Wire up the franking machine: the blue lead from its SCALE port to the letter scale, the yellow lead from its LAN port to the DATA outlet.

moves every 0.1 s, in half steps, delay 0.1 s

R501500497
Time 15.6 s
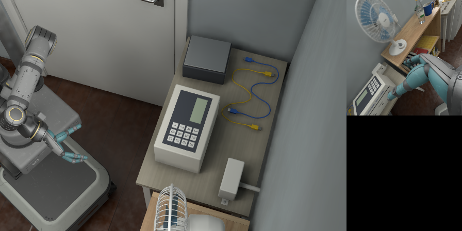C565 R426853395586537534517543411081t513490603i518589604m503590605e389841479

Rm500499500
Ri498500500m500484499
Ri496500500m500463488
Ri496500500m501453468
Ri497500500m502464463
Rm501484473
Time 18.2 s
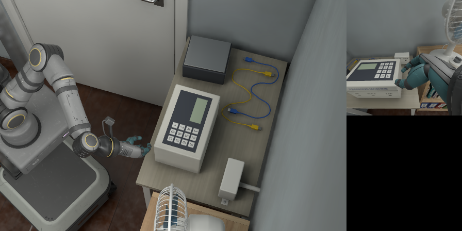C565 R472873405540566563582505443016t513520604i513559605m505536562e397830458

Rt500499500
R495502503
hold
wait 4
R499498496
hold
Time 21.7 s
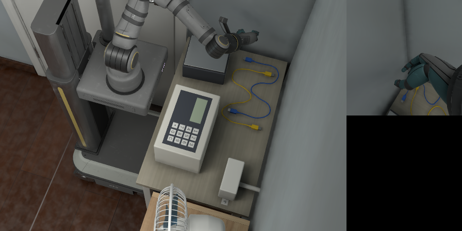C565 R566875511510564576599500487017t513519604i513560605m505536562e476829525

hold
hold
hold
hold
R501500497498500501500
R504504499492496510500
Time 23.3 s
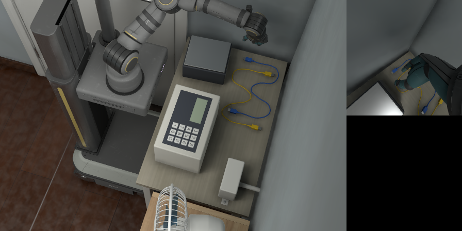C565 R570891511453584527588547504017t513519604i513560605m505536562e495844524

R515590497527454490500
R511576495550462482500
R510564493560470482500
R507556493566474483500
R507552493565478486500e548536430
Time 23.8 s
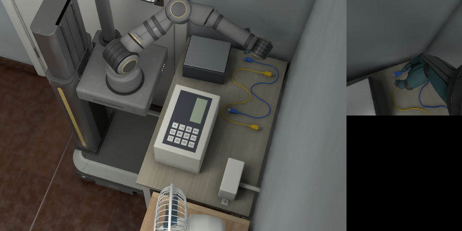C565 R573911511451580536584531545017t513519604i513560605m505536562e506852514

R506550491566480488500e550556427
R506548494562482493500e544566425
R503544493552484495500
R501538494538490496500
R499524496522494497500
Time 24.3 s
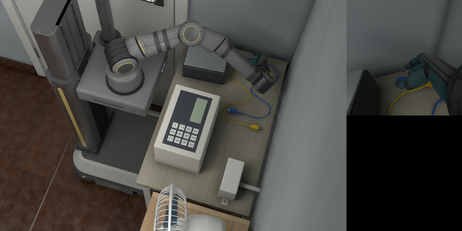C565 R574921511449562560577502564017t513519604i513560605m505536562e515864499

R501512497
hold
hold
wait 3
R507516510501500502500t500499500
R513534520
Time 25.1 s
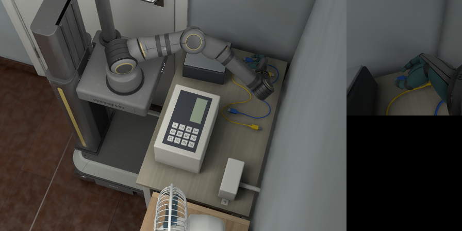C565 R574922511449560562577499564017t513519604i513560605m505536562e515866497

R514544525
R510542522501502502500
R503536515
R498530511
R496518505500500500500
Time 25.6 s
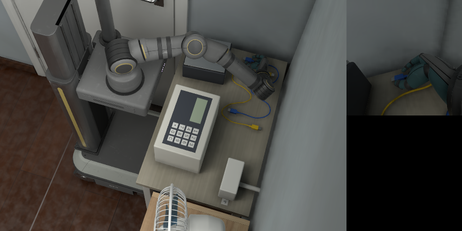C565 R576930515448558562577500564017t513518604i513560605m505536562e516872496

R497508502
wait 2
Rt499505500i500496500
hold
Ri500496500
Rt499505500i500496500
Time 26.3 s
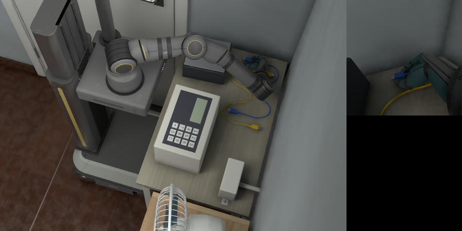C565 R576933516448558562577500564014t514521605i513558605m505536562e516874496

Ri500496500
Rt499504500i500496500
hold
Rt500508498i501493498m500500499
Rt500516495i502485495m500500497
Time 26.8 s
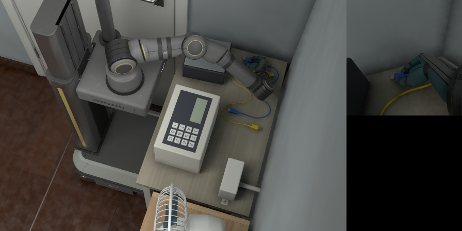C565 R576933516448558562577500564008t514525605i513554606m505536562e516874496

Rt501518493i503483493
Rt500510496i501491497m500500497
Rt500507498i501494498m500500497
hold
Rm500500497
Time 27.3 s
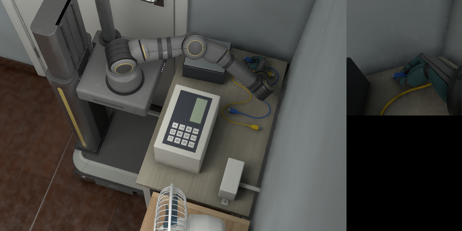C565 R576933516448558562577500564005t514527604i513552605m505537558e516874496

Rt500509498i501492498
hold
Rt500504499i500496499
Rt500499500i500500499m500500501
Ri500501500
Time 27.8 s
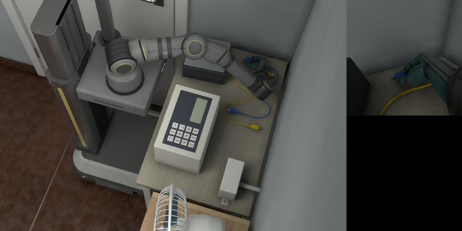C565 R576933516448558562577500564006t514526605i513553605m506537556e516874496

Rt500498500i500502500
Rt500498500i500502500
hold
Rt500498500
hold
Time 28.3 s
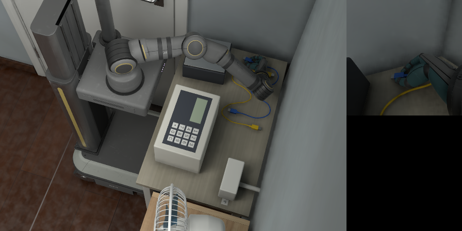C565 R576933516448558562577500564010t514524605i513555605m506537556e516874496

R500500500500498500500t500499500
R500500500500494500500
R499500498500492500500
R499500498500490500500
R499500498500490500500
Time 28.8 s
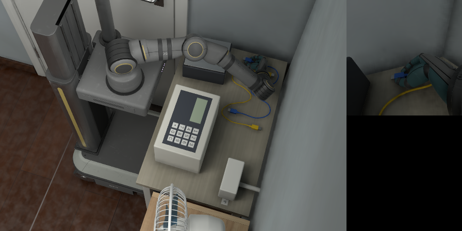C565 R576933516446558560574500567010t514523604i513555605m506537556e516875494

R499500498500490500500
R500498500500492500500
hold
hold
hold
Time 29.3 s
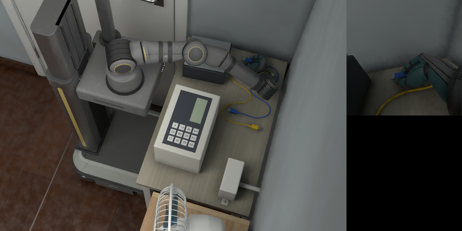C565 R576933516442558557571500571011t514523604i513555605m506537556e517878492

R499500498t498503500m500500506
Rt498505500i499497501
hold
Rt499505500i500496500
Rt500504499i501495499
Rt501512496i502488496m500500498
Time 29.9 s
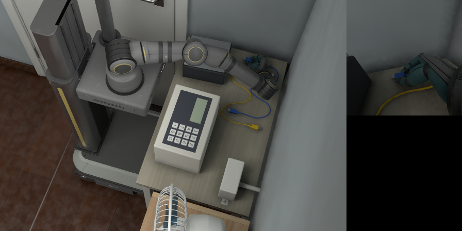C565 R576933516443558557571500571006t514527605i513554606m506537562e517878492

Rt501519492i503481492m500500497
Rt501521491i503479491
Rm500500497
hold
Rm500500497
hold
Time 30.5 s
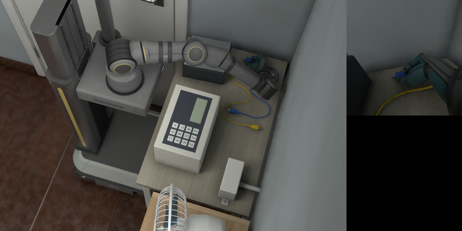C565 R576933516443558557571500571003t514529604i513552605m506537558e517878492

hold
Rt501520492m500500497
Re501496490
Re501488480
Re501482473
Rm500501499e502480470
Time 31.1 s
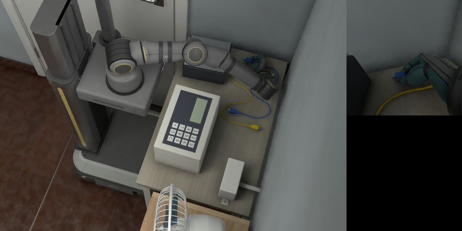C565 R576933516443558557571500571003t514529604i513552605m506537554e517878492

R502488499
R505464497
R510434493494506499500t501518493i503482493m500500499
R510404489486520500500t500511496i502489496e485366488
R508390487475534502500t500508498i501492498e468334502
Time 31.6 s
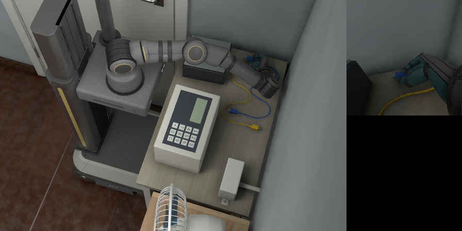C565 R577926516444560557572501569004t513529604i513552605m506538553e516869493

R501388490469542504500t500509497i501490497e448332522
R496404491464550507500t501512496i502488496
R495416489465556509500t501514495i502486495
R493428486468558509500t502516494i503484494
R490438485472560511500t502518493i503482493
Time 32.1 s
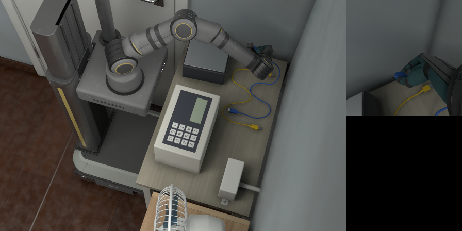C565 R578905513462572559591518537004t513528604i513552605m506538552e503838500

R487446487477562513500t502520492i503480492
R485452488483564511500
R484458487488564508500e424448531
R481464486495564503500t502518493i503483493e424454523
R480470487499566498500t502519493i503482493e422456516
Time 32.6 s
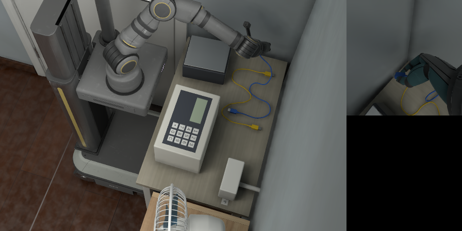C565 R576895511485578561595528488003t513529604i513551605m506538552e486824507

R477476487504566492500t503520492i504481492e417458502
R477480487507564486500t502518493i503483493e417458490
R475484488507562478500t502511496i500489496
R475488488507562474500t504509497i496490496
R475496488505560471500t504508498i499491498
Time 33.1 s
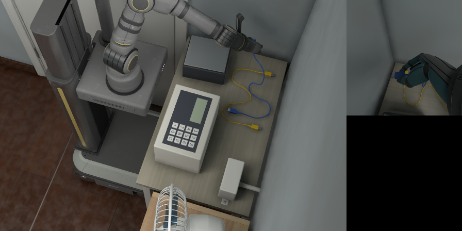C565 R572890508523575562581521445004t512528604i514552605m506538552e468815504

R474502486502556470500t503512496i501489496
R475502483498554468500
R477498484497548466500t500509497i501492497
R481498486495540470500
R485500488496528479500t500511497i501490497
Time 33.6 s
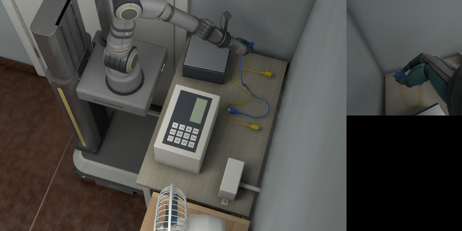C565 R568889505562564545556505417004t515528604i513552605m506538552e462812494

Rt500509498i501491498
R498500494499506496500
R501500497
hold
hold
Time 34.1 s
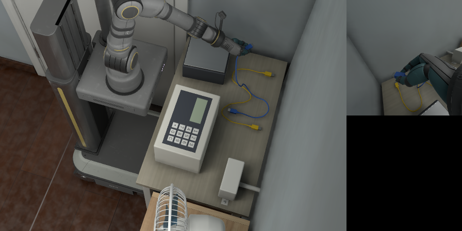C565 R566889504570560538548500412004t514528605i513552605m506538552e462812495

B499499501
B494494504
B486487510
B477478516
B470470522
B464464526
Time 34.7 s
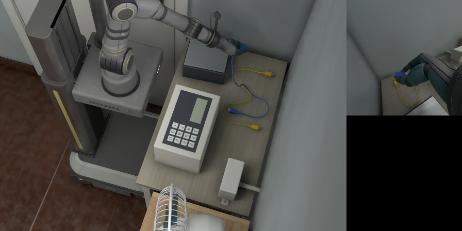C565 R558889504569560540551500414004t514528605i513552605m506538552e451812491

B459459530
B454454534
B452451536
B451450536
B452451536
